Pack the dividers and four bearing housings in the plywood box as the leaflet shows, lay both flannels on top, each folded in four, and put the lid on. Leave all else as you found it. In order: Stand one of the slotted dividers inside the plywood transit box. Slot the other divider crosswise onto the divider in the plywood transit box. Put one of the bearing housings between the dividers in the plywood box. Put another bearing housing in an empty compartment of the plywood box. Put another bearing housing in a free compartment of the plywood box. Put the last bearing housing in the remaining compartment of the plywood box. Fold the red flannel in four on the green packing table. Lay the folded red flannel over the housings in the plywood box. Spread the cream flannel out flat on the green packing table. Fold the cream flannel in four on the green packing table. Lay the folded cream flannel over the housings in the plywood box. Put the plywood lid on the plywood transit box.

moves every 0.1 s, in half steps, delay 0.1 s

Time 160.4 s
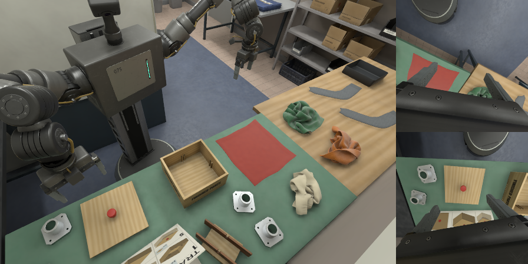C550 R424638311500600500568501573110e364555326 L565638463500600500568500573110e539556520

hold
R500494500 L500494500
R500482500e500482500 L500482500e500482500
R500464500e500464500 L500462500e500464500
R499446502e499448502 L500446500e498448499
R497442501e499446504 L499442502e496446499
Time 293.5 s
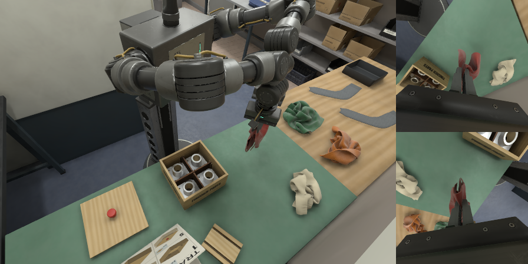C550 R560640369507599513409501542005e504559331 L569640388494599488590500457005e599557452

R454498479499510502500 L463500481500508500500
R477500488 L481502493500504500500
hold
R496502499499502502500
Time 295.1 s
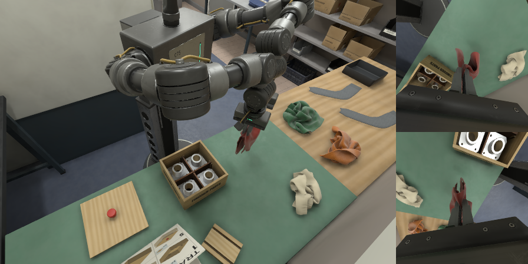C550 R554640367507599513411500546005e498558327 L564640386493599488588500453005e596557448

B503500481
R496500494 B505500464
L500504496 B507500451
B509500438
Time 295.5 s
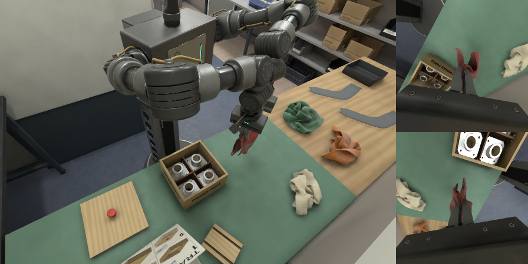C550 R548640359508599512416500554005e488558323 L559640377492599488584500446005e596557436

R494502493 B510499431
L500502500 B511499425
B511499422
B511499425
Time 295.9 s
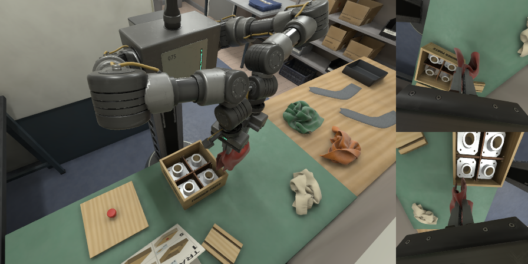C550 R529640342510599510428500570005e463558319 L543640357490599490571500430005e592557407

R496500499 B510499429
B509499436
B507499446
B506500460
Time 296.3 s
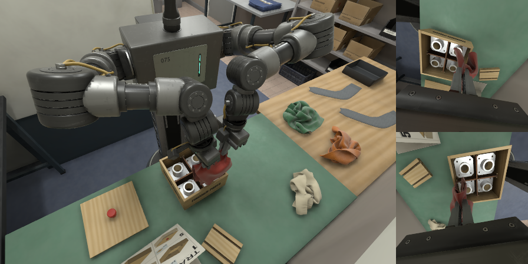C550 R509640330512599509443500582005e441558321 L526640342488599492557500418005e583557383

R501500503 B504500474
L507502503
R504500501 L509502504
hold
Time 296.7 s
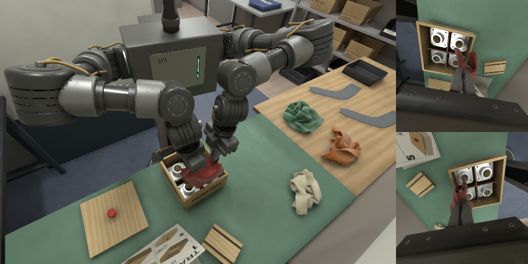C550 R504640328512599508446500584005e435558321 L522640339488599493553500415005e581557377

hold
hold
hold
hold
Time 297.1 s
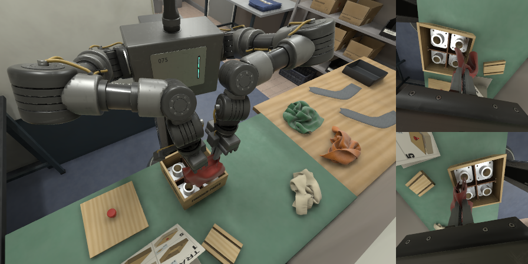C550 R505640328512599508446500584005e436558322 L522640340488599493553500415005e581557378

hold
R501500503500500500500 L501500503500500500500
hold
R498500499 L500500500
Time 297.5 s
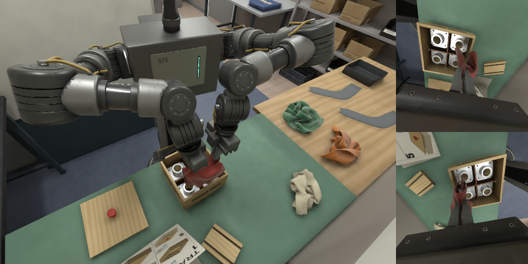C550 R505640329512599508446500584005e436558322 L522640340488599493553500415005e581557378

hold
hold
hold
hold
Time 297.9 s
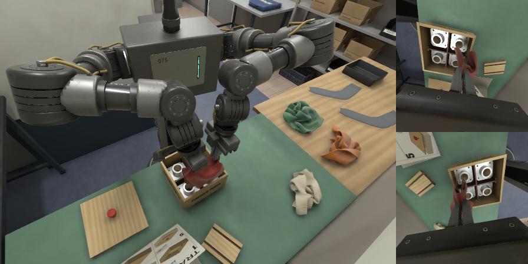C550 R505640328512599508446500584005e436558321 L522640340488599493553500415005e581557378

hold
hold
hold
hold
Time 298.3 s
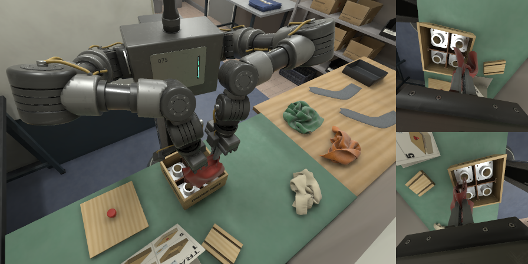C550 R505640328512599508446500584005e436558321 L522640340488599493553500415005e581557378

hold
hold
hold
hold
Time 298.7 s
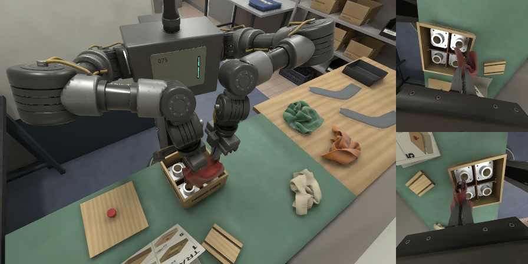C550 R505640329512599508446500584005e436558321 L522640340488599493553500415005e581557378

hold
hold
hold
hold
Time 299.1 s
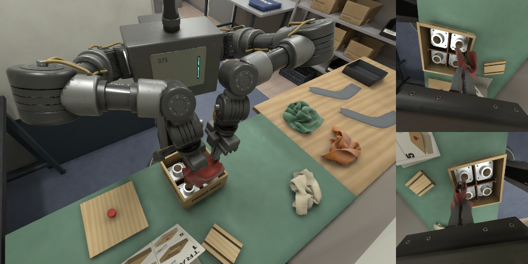C550 R505640328512599508446500584005e436558321 L522640340488599493553500415005e581557378

hold
hold
hold
hold
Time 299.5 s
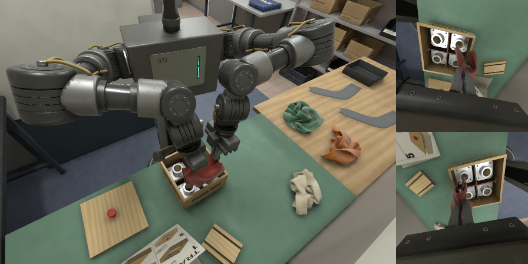C550 R505640328512599508446500584005e436558321 L522640340488599493553500415005e581557378

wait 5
R499520502 L500522500
R497546503 L499546502
R491580511 L494582510
R484600519500502500500 L487602523500502500500
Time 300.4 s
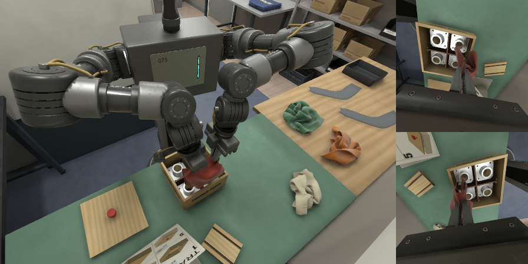C550 R505643329512599508446500584005e436561321 L522643340488599493553500415005e581559376

R470608542498502499500 L471608544498502499500e489566470
R460602562496502499500 L459602563496502499500e478562469
R450592577494500498500 L451592577495500496500e461556467
R449584579493500495500 L451586579493500495500e449556466
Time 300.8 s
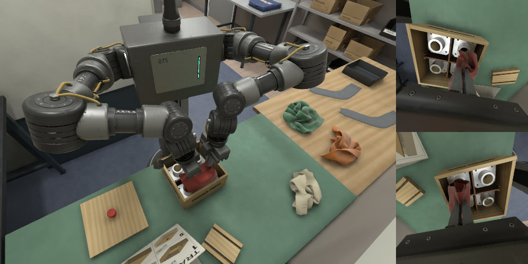C550 R499664337513599507447501585004e436576316 L517664348488599491552499415005e578574369

R455572568493500495500 L459572570493500495500
R465560555493502495500e514542497 L466562557493500495500
R475544542494500498500 L476546542495500496500
R482530529494500498500 L483532532495500496500
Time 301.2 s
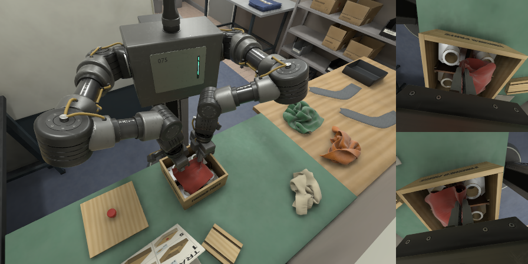C550 R491678349516599502447507585004e437585314 L509678361492599487553493415005e568582364

R489516517 L491516518
L496506509
hold
hold
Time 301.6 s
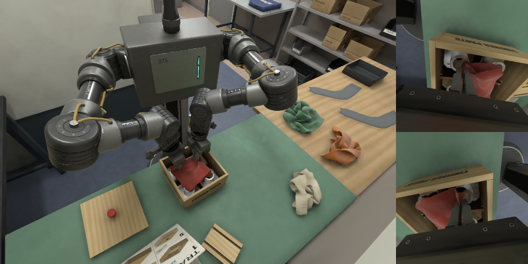C550 R489680353517599501447509584004e438587314 L507680364493599485553491415005e565584364

hold
R500500500500502500531 L502500501500500500531
hold
hold
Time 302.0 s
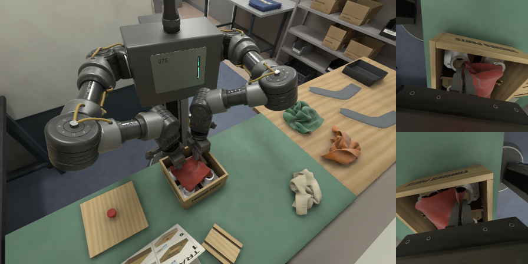C550 R490681353517599501447508584013e438587314 L507680364493599485553491415006e565584364

hold
R500500500
hold
R500490500 L498488499
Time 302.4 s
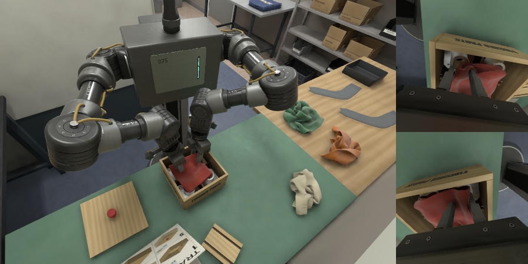C550 R489681353517599501447508585035e438587314 L507681364493599485553491415036e565584364

R500476500 L500468500
R500450500 L506444500500504500497
R499428502 L517422500500508500500
R499422502500500506500 L545430501501516498500
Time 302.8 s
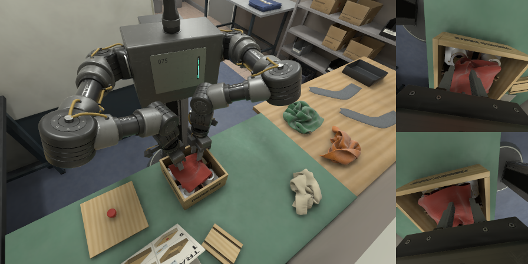C550 R489673352517599501447509585035e437580315 L508672364492599485551491414033e567576365

R496442500499500519500 L582460501499526497500e595464538
R496470500498500527500 L607494498499536497500e616496545
R498490499500500526500 L613508494499540497500e618508550
R498498499499500519500 L607512491499546497500
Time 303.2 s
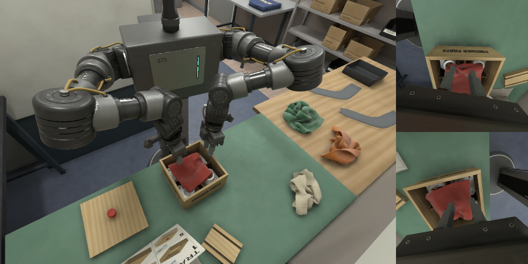C550 R489665353504600500447502585035e443570319 L525667363491599486532490406033e586573373

L601508491500554496500
L603508492499562493500
R497500501 L611506491499564493500
L620508490498564495500
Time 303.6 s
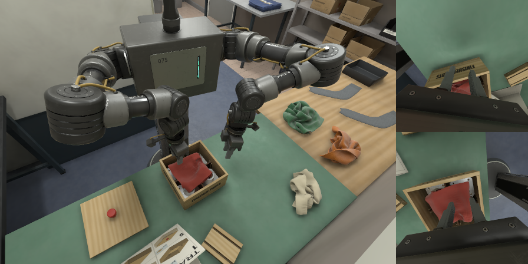C550 R488665352500600499447501585035e445569319 L542669362490599489501489401033e601575382

L627508489500564496500e585506584
L630510488498562495500e571504580
L628508487498562495500e559502573
L626506488498560495500e547504564
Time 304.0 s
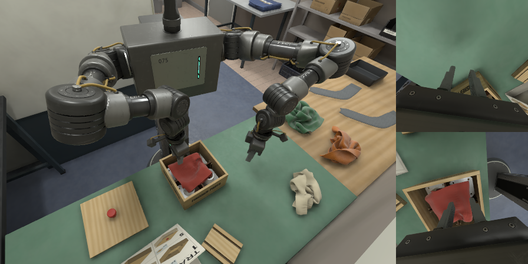C550 R488665353500600499447500585035e445569319 L566671360488599492462488408033e617577397

L627506489498562495500e538502556
L627508489498560495500e527498545
L632510489498562495500
L626510486498562495500
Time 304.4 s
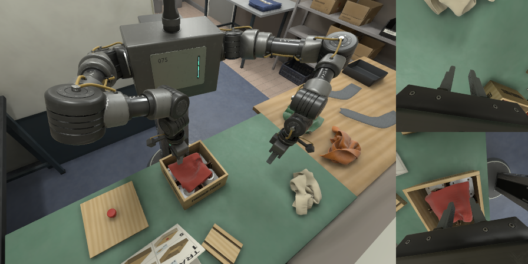C550 R488665353500600499447501585035e446569319 L590672358488599496430489430033e625578409

L624510487498564495500e512510518
L617512489498566495500e508516507
L610514490496566494500e503516499
L603518490497562492500e500520494
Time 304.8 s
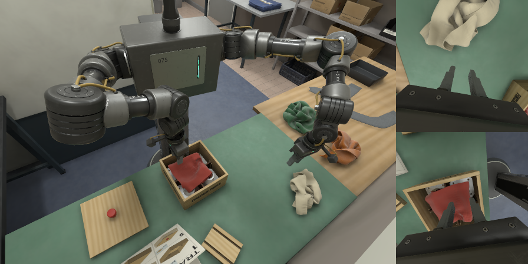C550 R488665353500600499447501585035e446569319 L612674356490599499407490464033e627579412

L603524490498554495500e497526486
L601538491500548496500e494536478
L601558491498548495500e490552470
L583576492498546495500e490568470
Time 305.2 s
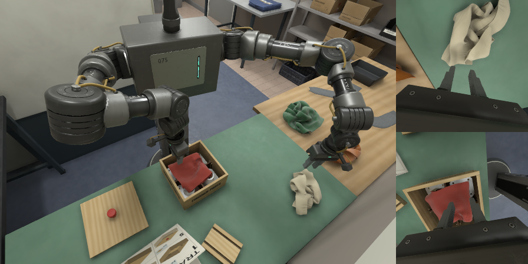C550 R488665353500600499447501585035e446569319 L634681354493600501400493502033e626586408

L560586496498536495500
L533580498499524497500
L512558496
L501536498
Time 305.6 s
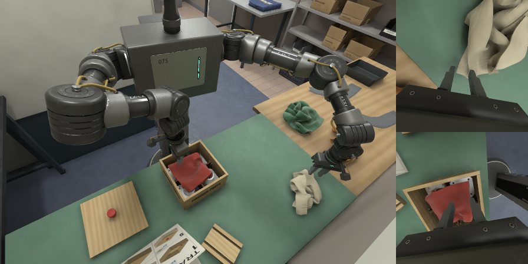C550 R488665352500600499447500585035e445569319 L643695353494600501402494519033e624597404

L498518499
hold
hold
hold
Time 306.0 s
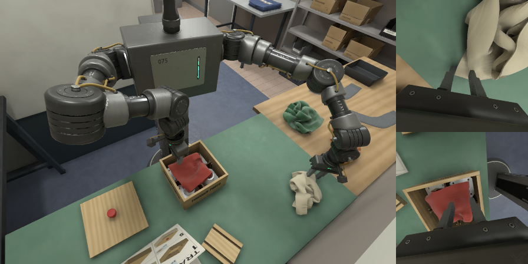C550 R488665353500600499447501585035e445569319 L642698353495600501402494519033e624599403

hold
L498498499
L496500499
L496508499
L497514501
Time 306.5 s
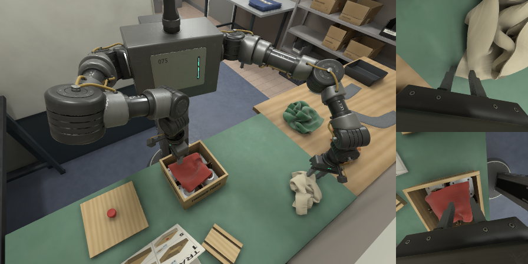C550 R488665353500600499447500585035e445569319 L642698353495600501402495519033e624599403

L499512502
L499510502
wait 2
L500514500
L500516500501502498467
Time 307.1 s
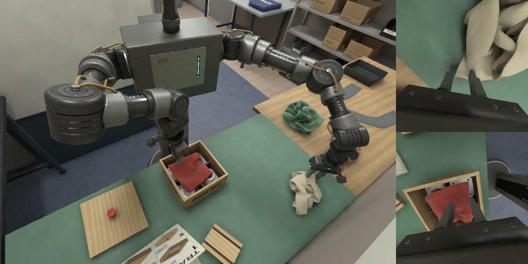C550 R488665353500600499447501585035e445569319 L642698353494600501402494519033e624600403

hold
hold
L499518502502500501500
L506518502
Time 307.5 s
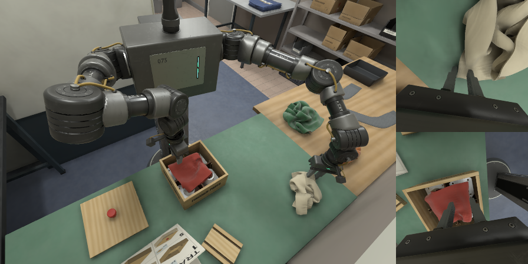C550 R488665353500600499447501585035e445569319 L641698353495600501402495520017e623600403

hold
hold
hold
hold
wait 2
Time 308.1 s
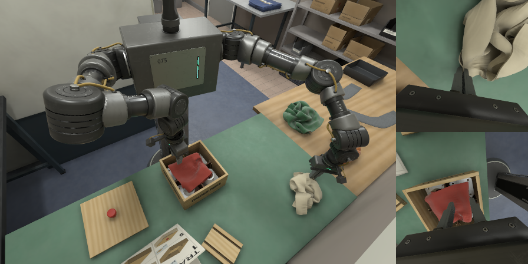C550 R488665353500600499447501585035e445569319 L642698352494600500402494520003e623600403

hold
L502516505
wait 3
R509502489493492497509 L500496504
R517504479484482491500 L500472504
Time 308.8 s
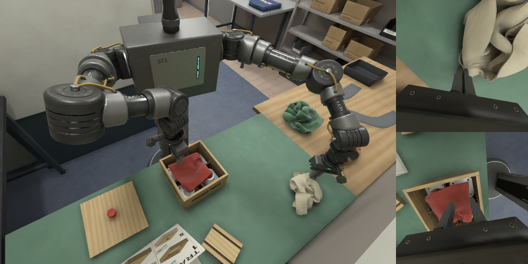C550 R488665352501600498446502584035e446569320 L642698353494600501402494520002e624599403

R525504469473468487500 L491436501501496498500
R529502464466460482500e525494508 L477406499500490500500
R530500463461456480500e532486513 L448392496500482500500
R531500461459456479500e533478515 L428396497501476498500
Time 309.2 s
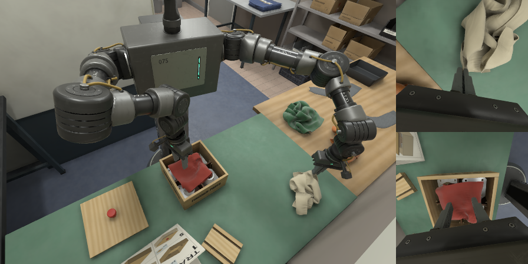C550 R493666347511598483431520570044e448569320 L639686353495600501401495516002e625593406

R530500463461456480500e527490513 L416406494503474499500
R530498463461456480500e514510502 L417408492503472499500e494442509
R529496464461456480500 L417408492502470501500e488432504
R528494464461456480500 L412406493500470500500e479422498
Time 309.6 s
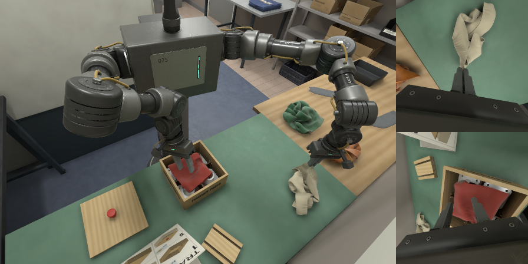C550 R499665339533587463419546536044e453569322 L622666351496600500400496497002e625578410

R528492464461456478500 L412406494500470500500e474424494
R527492466461458478500 L414408493503472499500e469424492
R524492469466464482500 L427420494503474499500e469432492
R520492471472468484500 L439434495502478501500e466436493
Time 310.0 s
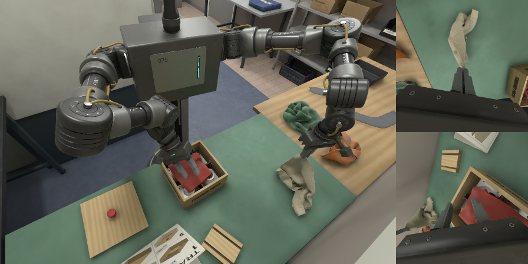C550 R504664333555571456421561500044e442581316 L607649350497600500402497479002e620564409

R521492474476472486500 L448442496500480500500e471446497
R518490477476474486500 L450444497500482500500e474456496
R515488480477474487500 L450444497500484500500e471456492
R511486478477474487500e341680548 L451448498500484500500e467452495
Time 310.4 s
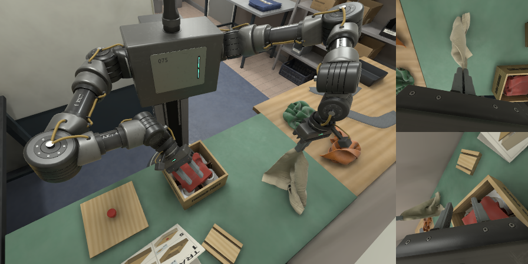C550 R508663328567560457427565477044e415607313 L597638349497600500406497467002e615555408

R510484476477474487500 L451446498500484500500e465454495
R511482472473470482500 L443438496501480498500e462454493
R514478471467464480500 L433426495500478500500e451442493
R513474473463460479500 L425416493500476500500e440434493
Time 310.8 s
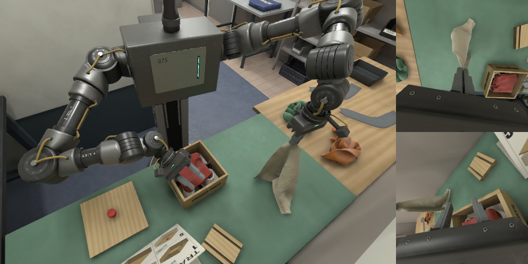C550 R510661324579548462439564454044e393632325 L587627348498600499410498456002e608545407

R512468477460458475500 L418410495500476500500e432430496
R512468486460456475500 L414408493503474499500e425432498
R512470492458454475500 L416408494503470499500e421436498
R508470501460454477500 L416408494501468498500e412434503
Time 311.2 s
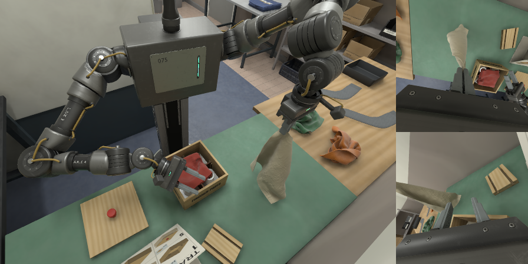C550 R512656320593528476464556425044e384638332 L571610347499600500419499441002e594532407

R505472509460454477500 L416406494500468500500e411440507
R504470517459456479500 L414404493500470500500e404440509
R503472525459456479500 L414406493500470500500e399446509
R501470529461456480500 L422416495501472498500e400454507
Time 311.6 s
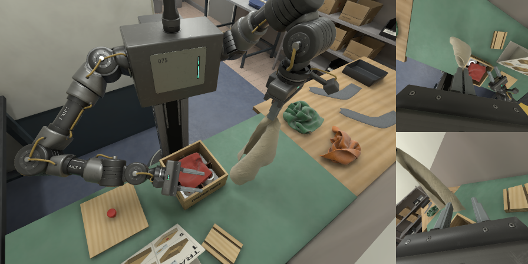C550 R513651322599513496491539408044e382638332 L557594346499600500431499428002e582524408

R501472535461456480500 L432426496501476498500
R499472539463456481500 L448444496500482500500
R499474540464458481500 L465460497500488500500e443482507
R497480533471466486500 L484480498e464486509
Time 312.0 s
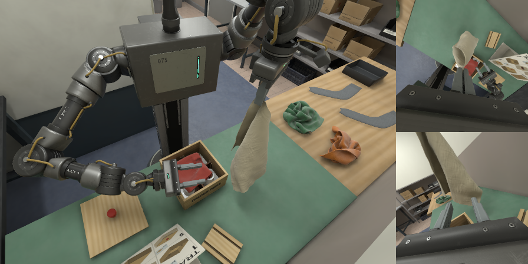C550 R513645329597502526525511404044e384635329 L545580345500600500442500418002e562516409

R498486525478476489500 L496490500500496500500
R498492514489486496500
hold
hold
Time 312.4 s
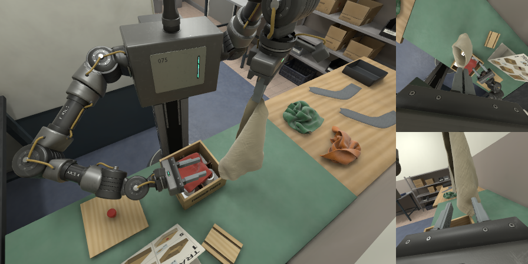C550 R512643332593500536536500407044e386633328 L544579345500600500444500417002e560515410

R502500501500500500500
hold
hold
hold
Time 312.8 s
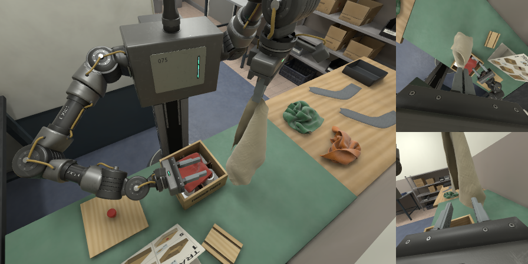C550 R513643333593500537537500407044e386632328 L544579345500600500443500417002e560515410

hold
hold
hold
hold
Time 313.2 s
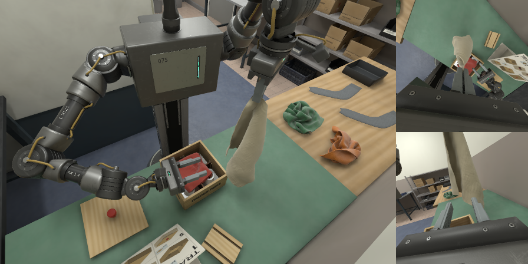C550 R513643332593500537537500407044e386632328 L544579345500600500443500418002e560515410

R499500502
hold
B499500505
R500500500 B498500516
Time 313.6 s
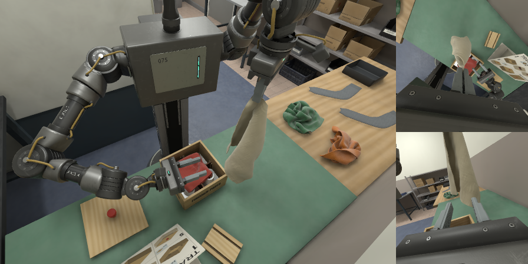C550 R513643333593500537537500407044e387633327 L544579345500600500444500417002e560515410

B495500532
R504500501 B493500547
B491500561
R505498504 L504498506 B490499570
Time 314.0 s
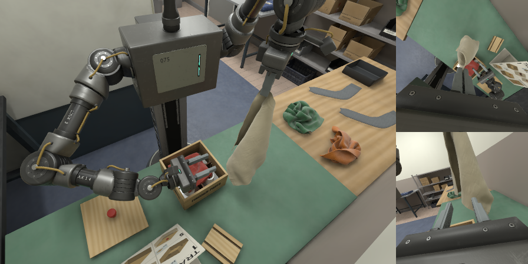C550 R525643340588500548548500412044e401633320 L555579356500600500454500411002e563515423

R503500503 B489499575
R501500503 L501500503 B488499577
B488499578
B489499574
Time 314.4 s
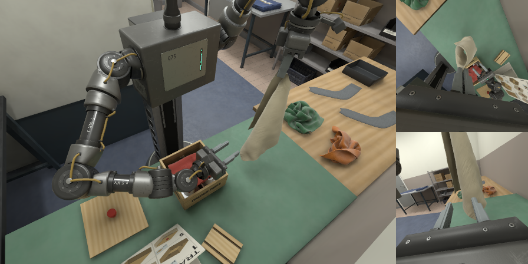C550 R545643357576500565565500424044e428633311 L571579379500600500474500403002e565515446

B490499568
B491500557
B493500543
R497500497 L497498497 B496500528
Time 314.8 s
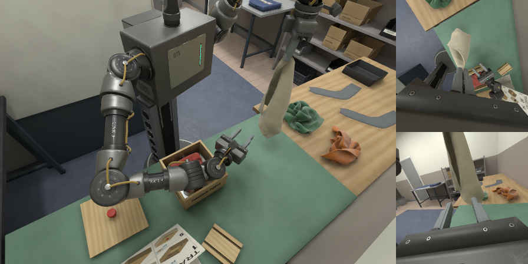C550 R558643373564501577577500436044e450633307 L579579399500600500490500400002e562515464

B498500513
R496500494 L499500493
hold
hold
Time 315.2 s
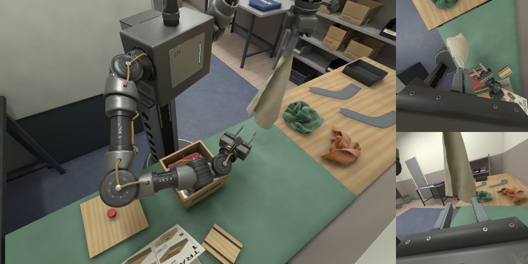C550 R559643375562500579579500438044e453633307 L580579402500600500493500400002e561515466

hold
hold
hold
hold
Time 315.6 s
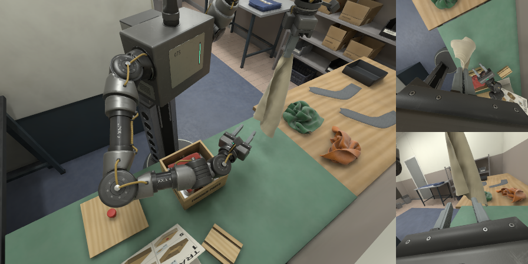C550 R559643375562500578578500438044e452633307 L580579401500600500493500400002e561515466

hold
hold
hold
hold
